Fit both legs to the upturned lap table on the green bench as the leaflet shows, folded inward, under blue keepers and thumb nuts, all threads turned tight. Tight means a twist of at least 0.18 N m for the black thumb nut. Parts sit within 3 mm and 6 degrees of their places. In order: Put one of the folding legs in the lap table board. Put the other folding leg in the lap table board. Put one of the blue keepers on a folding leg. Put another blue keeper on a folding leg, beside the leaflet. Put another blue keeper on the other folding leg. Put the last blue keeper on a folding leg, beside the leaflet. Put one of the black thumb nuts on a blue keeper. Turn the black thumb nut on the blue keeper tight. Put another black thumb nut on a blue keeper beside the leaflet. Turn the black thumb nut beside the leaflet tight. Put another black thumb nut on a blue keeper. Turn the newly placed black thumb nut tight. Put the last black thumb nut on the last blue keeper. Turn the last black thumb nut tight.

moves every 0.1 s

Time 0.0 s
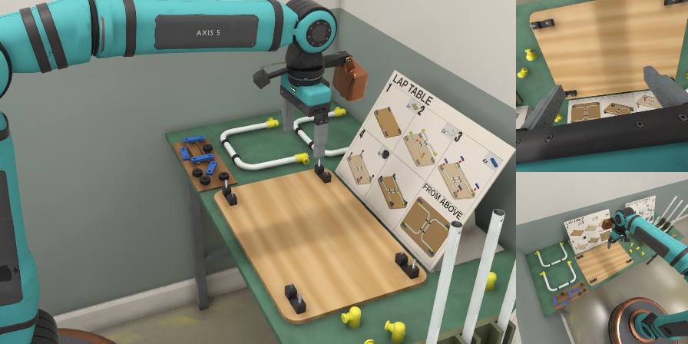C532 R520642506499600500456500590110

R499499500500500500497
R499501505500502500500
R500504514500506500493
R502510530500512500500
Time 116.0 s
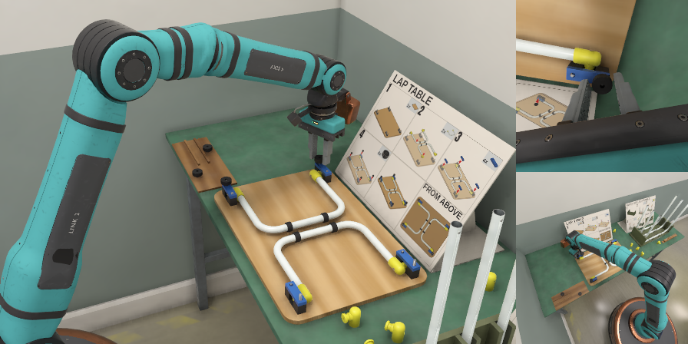C532 R536696576499600500427500568033

R500499500500437499500
R500499500500428500500
R500499499500425500500
R500498498500423500500
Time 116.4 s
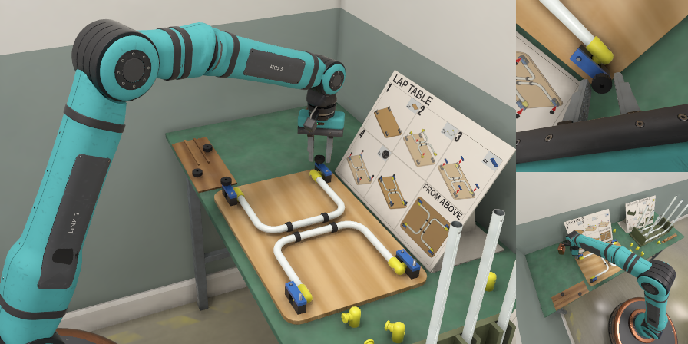C532 R537696577500600500400500508033

R500498498500423500500
R499498499500422500500
R499499499499423500500
R499499499499423500500
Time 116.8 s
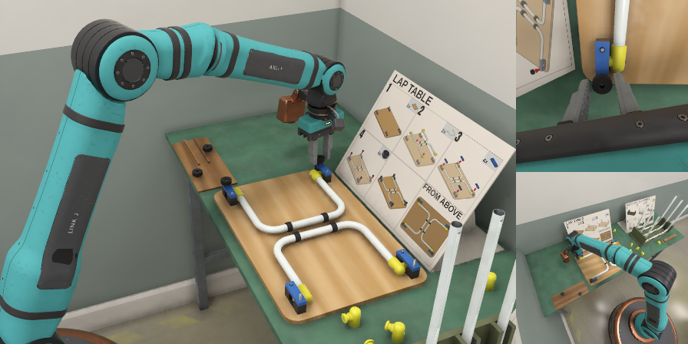C532 R536696576501600500425501434033

R500499499499423500500
R500498499499422500500
R500498499499422500500
R500498499499426500500
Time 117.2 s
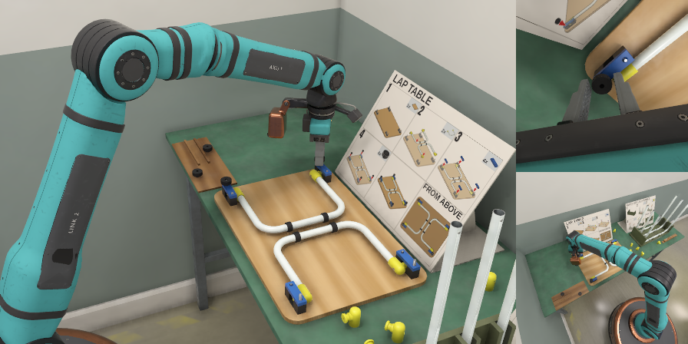C532 R537696576501600500484500401033

R499498499500444500500
R499499499500468500467
R499499499500505500500
R500499499500537500500
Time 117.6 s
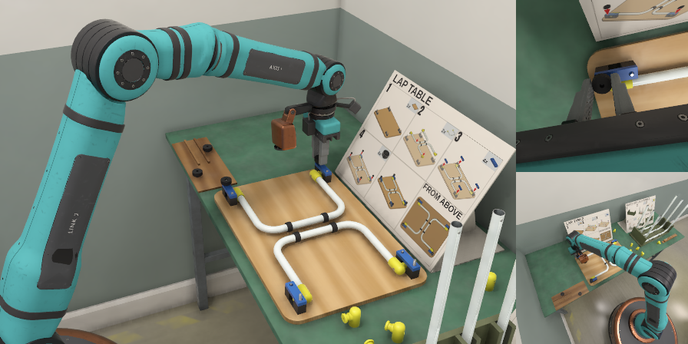C532 R536696576500600500538500408025

R500499499500560500500
R500499499500572500500
R500499499501576500500
R500499499501577500500
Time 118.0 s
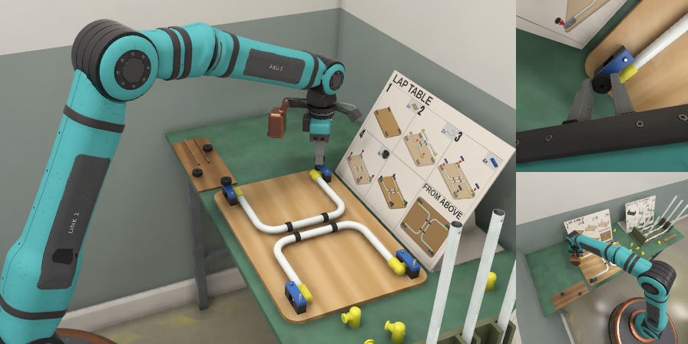C532 R536696576500600500475500403025

R500499499501577500500
R500499499501577500500
R500499499501577500500
R500499499501577500500
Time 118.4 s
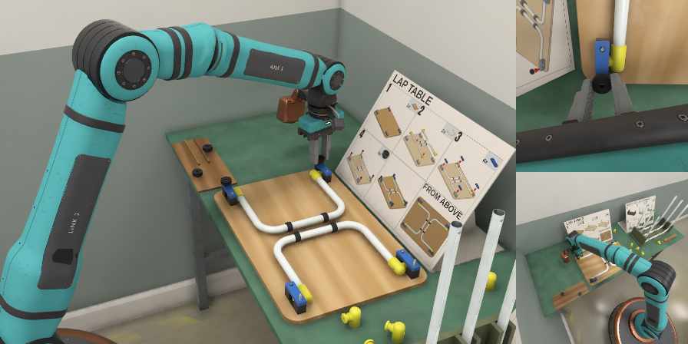C532 R536696576500600499413500450025

R500499499501577500500
R500499499501577499500
R500499499501577499500
R500499499501574499500
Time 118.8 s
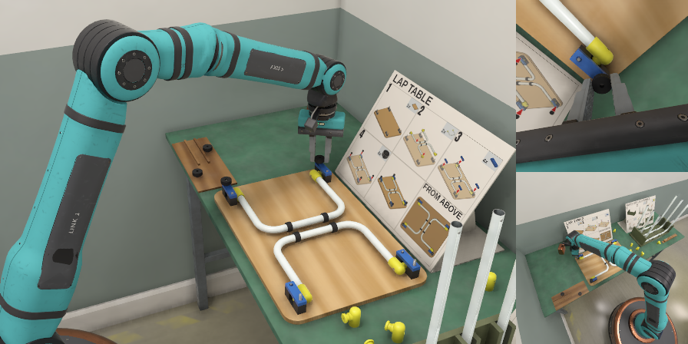C532 R536696576500600500401500517025

R500499499501557499500
R500499499500533499510
R500499499500496499508
R499499499500463500500
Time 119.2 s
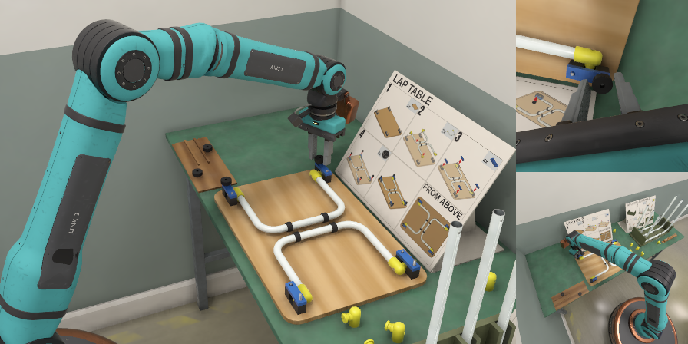C532 R537696576500600500425500566033

R499498499500440500500
R499498499500428500500
R500498499500424500500
R500498499500423500500
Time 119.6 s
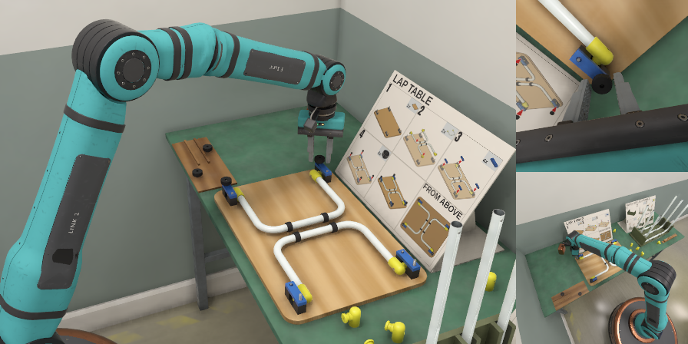C532 R536696576500600500400500508033

R500498499500423500500
R500498499500423500500
R499498499500423500500
R499499499499423500500
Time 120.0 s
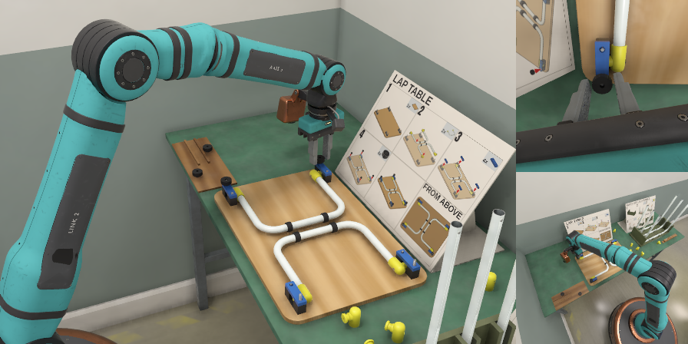C532 R537696576500600500425500434033

R499499499499422500500
R500499499499422500500
R500498499499422500500
R500498499500426500500
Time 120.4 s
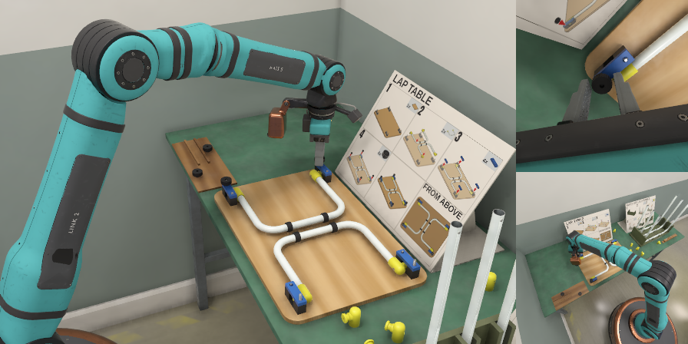C532 R536696576500600500495500400033

R500498499500444500500
R500499499500469500467
R500499499500506500500
R499499499500538500500
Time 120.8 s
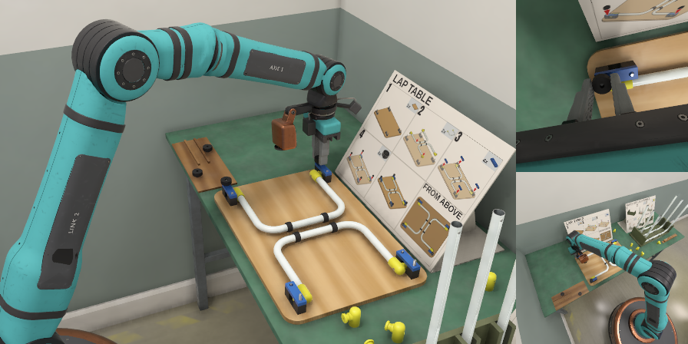C532 R537696576500600500538500408025

R499499499500561500500
R499499499500572500500
R499499499500576500500
R499499499501577500500
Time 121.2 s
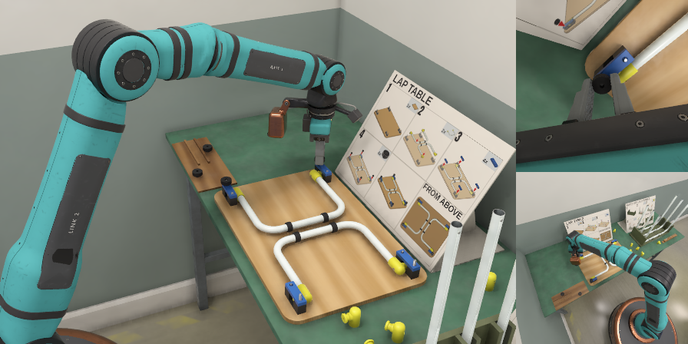C532 R537696576500600500484500401025

R499499499501578500500
R499499499501578500500
R499499499501578500500
R499499499501578500500
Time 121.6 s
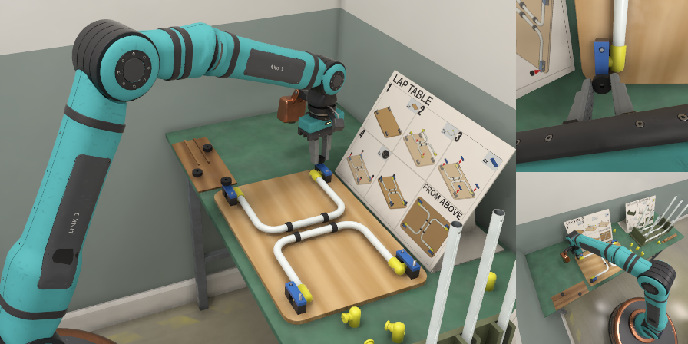C532 R537696576500600499413500452025

R500499499501578500500
R500499499501578500500
R500499499501578500500
R500499499501574499500
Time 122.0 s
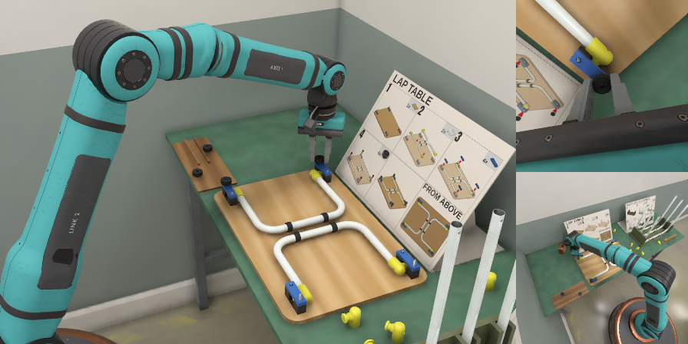C532 R536696576500600500404500529025

R500499499501556499500
hold
hold
hold
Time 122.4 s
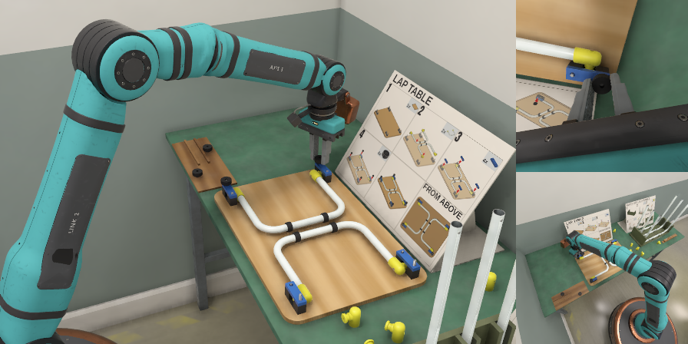C532 R536696576500600500428500570025

hold
hold
R500499499500478500510
R500499499500456500509
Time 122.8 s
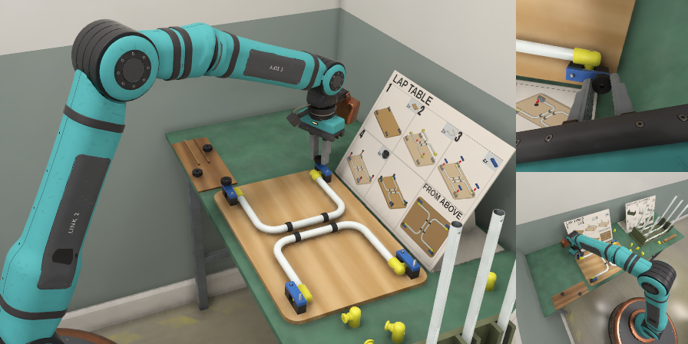C532 R536696576500600500427500569025

R500499499500436500500
R499498499500427500500
R499498499500424500500
R499498499500423500500
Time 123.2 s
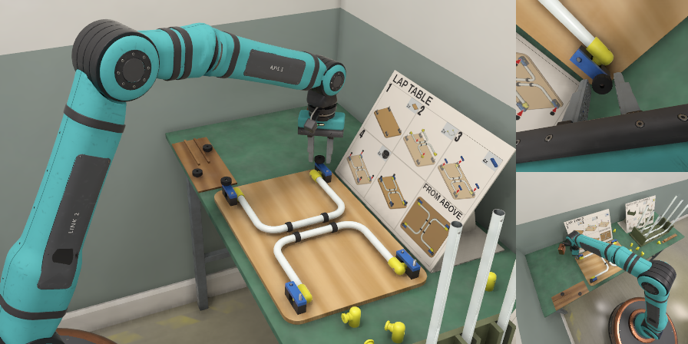C532 R537696576500600500400500508034

R500498499500423500500
R500498499499423500500
R500498499499423500500
R499499500499423500500
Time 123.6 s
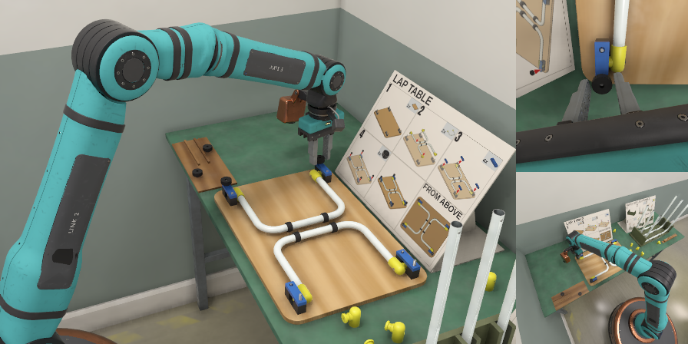C532 R537696576500600500425500434034

R499499500500422500500
R499499499500422500500
R500499499500422500500
R500498499499426500500
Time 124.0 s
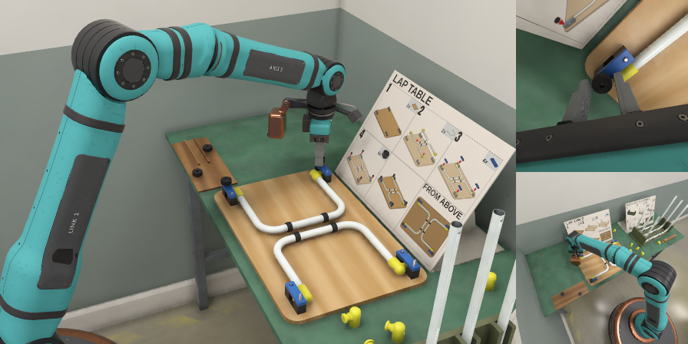C532 R536696576500600500495500400034

R500498499499444500500
R500498499499469500467
R499499499500505500500
R499499499500537500500
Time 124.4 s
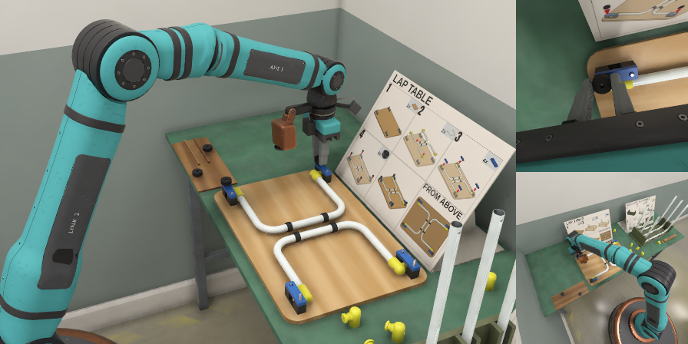C532 R537696576500600500538500408025

R499499499500560500500
R499499499501572500500
R499499499501576500500
R499499499501577500500
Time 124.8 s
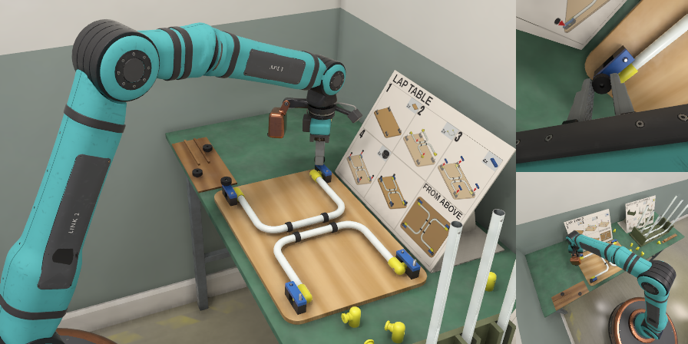C532 R537696576500600500475500403025

R499499499501577500500
R499499499501577500500
R499499499501577500500
R499499499501577500500
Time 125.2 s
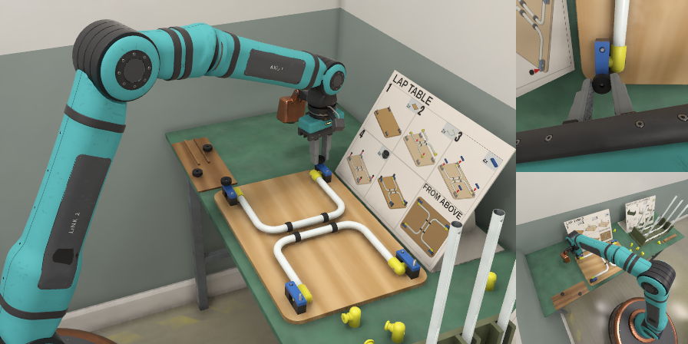C532 R537696576500600499413500450025

R500499499501577499500
R500499499501577499500
R500499499501577499500
R499499499501574499500
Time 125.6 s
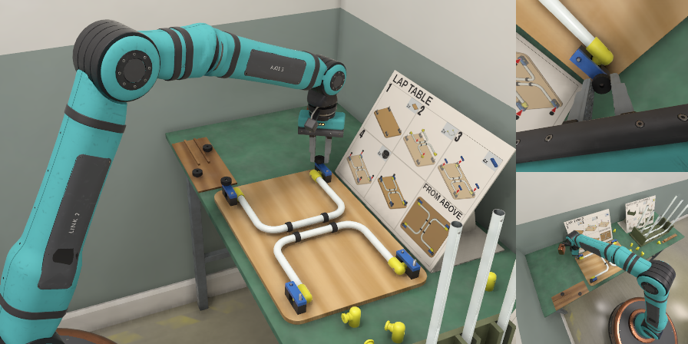C532 R536696576499600500404500527025

R499499499501557499500
R499499499500533499510
R499499499500496500509
R500498499500463500500
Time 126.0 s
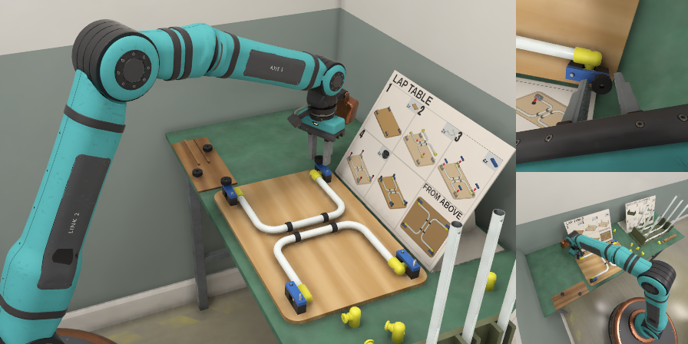C532 R536696576500600500425500567034

R500498499500440500500
R500498499500428500500
R500498499500424500500
R500499499500423500500
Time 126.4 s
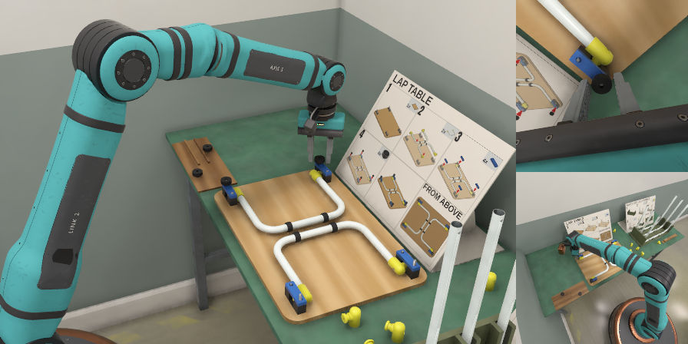C532 R536696576500600500400500508034

R500499499500423500500
R500499499500423500500
R499498499500423500500
R499498499500423500500
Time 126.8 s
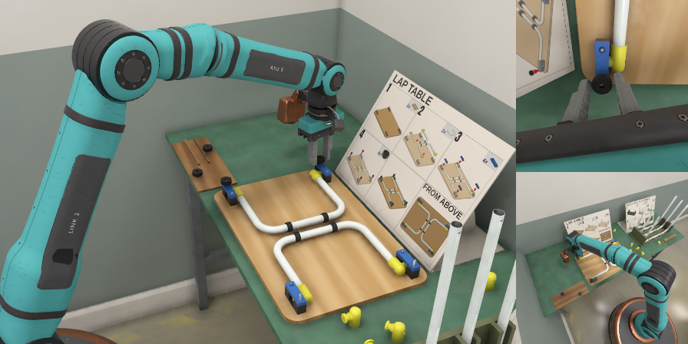C532 R537696576500600500425500434034

R499498499499422500500
R500499499499422500500
R500499499499422500500
R500499499500426500500
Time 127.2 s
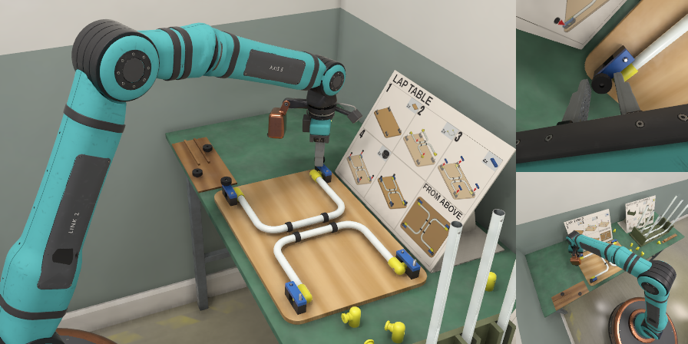C532 R536696576500600500495500400034

R500498499500444500500
R500498499500469500467
R499498499500506500500
R499499499500538500500
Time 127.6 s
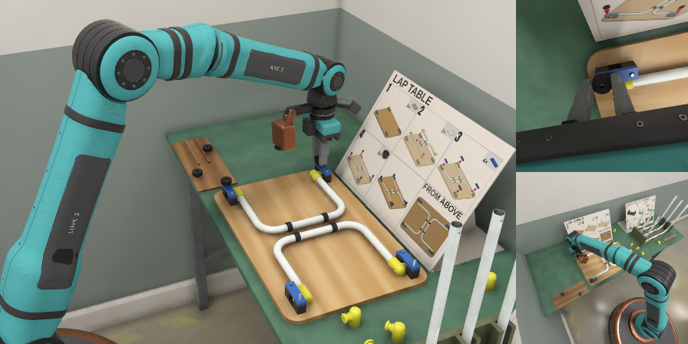C532 R537696576500600500538500408025

R499499499500560500500
R499499499500572500500
R499499499500576500500
R499499499500578500500
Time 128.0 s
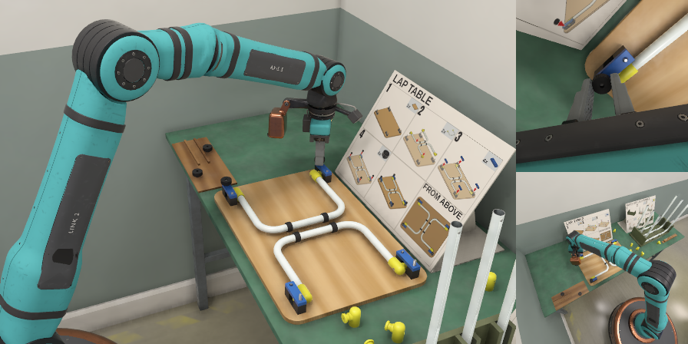C532 R537696576500600500474500403025

R499499499501578500500
R499499499501578500500
R499499499501578500500
R499499499501578500500
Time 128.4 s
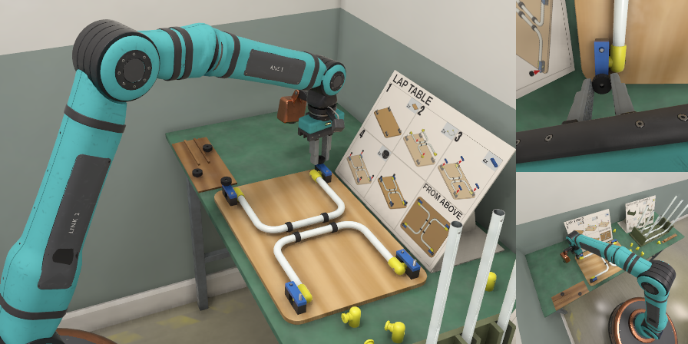C532 R537696576500600500413500452025

R499499499501578500500
R499499499501578500500
R499499499501578500500
R499499499501574499500
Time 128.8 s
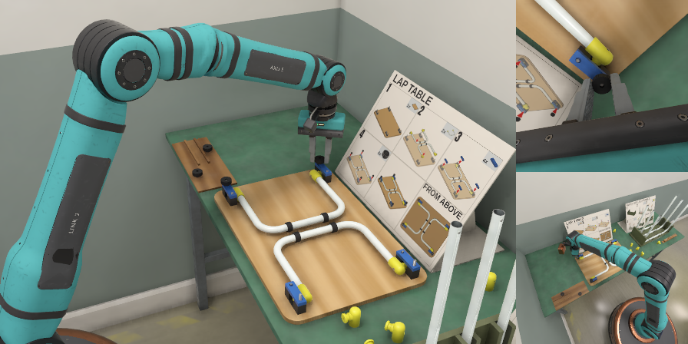C532 R537696576500600500404500529025

R499499499500555500500
R499499499500534500500
hold
hold
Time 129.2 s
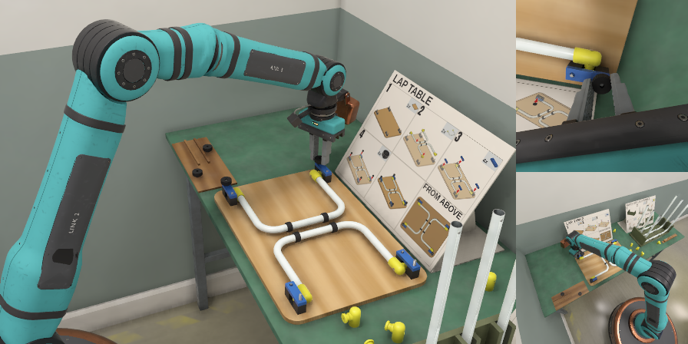C532 R537696576500600500429500570025

hold
R499499499500500500500
R499499499500496500510
R499499499500477500508
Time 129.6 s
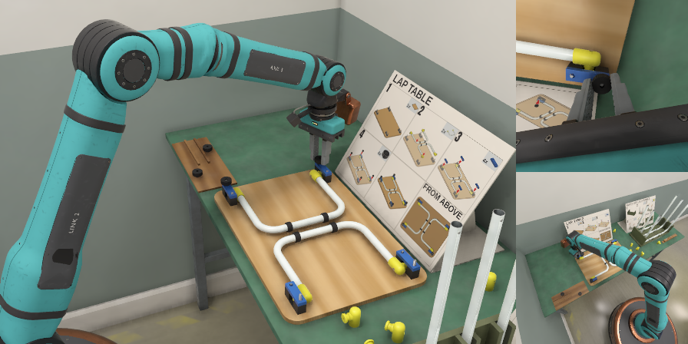C532 R536697576500600500429500571031

R500498499500456500500
R500498499500437500500
R500498499500428500500
R500498499500424500500
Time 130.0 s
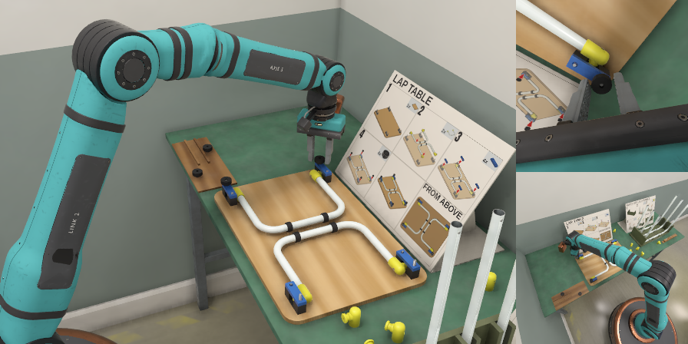C532 R536696576500600500404500527033

R500498499500423500500
R500498499500423500500
R500499499500423500500
R500499499500423500500
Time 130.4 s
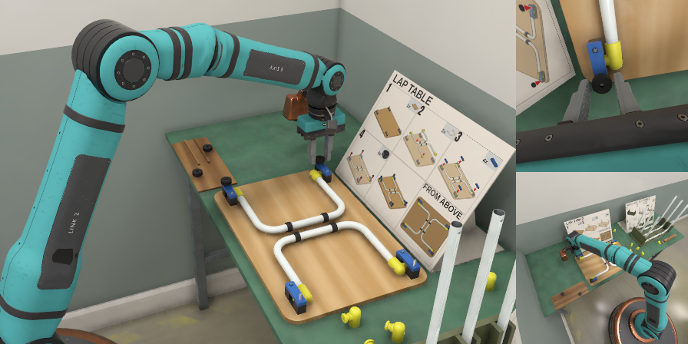C532 R536696576500600500413500451033

R500499499499422500500
R500498499499422500500
R499498500499422500500
R499498500500423500500
